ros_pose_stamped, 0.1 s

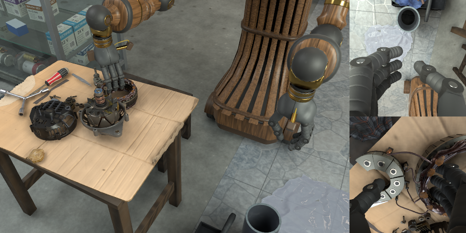R 548 -380 535, 0 0 -100, 53 85 0, 72, tips 0 -46 145, 23 44 146, 0 43 147, -23 44 146. L 579 237 577, 0 0 -100, 0 -100 0, 18, tips 0 19 145, 23 -17 146, 0 -17 146, -23 -17 146. Camera 1271 288 1242, -64 -37 -68, -48 88 -2
right_pose: {position: {x: 0.5480, y: -0.3798, z: 0.5354}, orientation: {x: 0.276, y: 0.961, z: 0.001, w: 0.001}}
right_gripper: {position: 0.0716}
right_thumb: {thumb_x: 0.0000, thumb_y: -0.0459, thumb_z: 0.1448}
right_index: {index_x: 0.0230, index_y: 0.0435, index_z: 0.1465}
right_middle: {middle_x: 0.0000, middle_y: 0.0435, middle_z: 0.1465}
right_ring: {ring_x: -0.0230, ring_y: 0.0438, ring_z: 0.1465}
left_pose: {position: {x: 0.5793, y: 0.2368, z: 0.5773}, orientation: {x: -1.000, y: 0.000, z: 0.000, w: 0.000}}
left_gripper: {position: 0.0179}
left_thumb: {thumb_x: 0.0000, thumb_y: 0.0190, thumb_z: 0.1454}
left_index: {index_x: 0.0230, index_y: -0.0165, index_z: 0.1465}
left_middle: {middle_x: 0.0000, middle_y: -0.0165, middle_z: 0.1465}
left_ring: {ring_x: -0.0230, ring_y: -0.0165, ring_z: 0.1465}

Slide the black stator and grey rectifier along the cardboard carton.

right_pose: {position: {x: 0.5481, y: -0.3801, z: 0.5259}, orientation: {x: 0.276, y: 0.961, z: 0.001, w: 0.002}}
right_gripper: {position: 0.0721}
right_thumb: {thumb_x: 0.0000, thumb_y: -0.0459, thumb_z: 0.1444}
right_index: {index_x: 0.0230, index_y: 0.0437, index_z: 0.1464}
right_middle: {middle_x: 0.0000, middle_y: 0.0437, middle_z: 0.1465}
right_ring: {ring_x: -0.0230, ring_y: 0.0444, ring_z: 0.1464}
left_pose: {position: {x: 0.5793, y: 0.2368, z: 0.5772}, orientation: {x: -1.000, y: 0.000, z: 0.000, w: 0.000}}
left_gripper: {position: 0.0181}
left_thumb: {thumb_x: 0.0000, thumb_y: 0.0196, thumb_z: 0.1454}
left_index: {index_x: 0.0230, index_y: -0.0168, index_z: 0.1465}
left_middle: {middle_x: 0.0000, middle_y: -0.0168, middle_z: 0.1465}
left_ring: {ring_x: -0.0230, ring_y: -0.0168, ring_z: 0.1465}
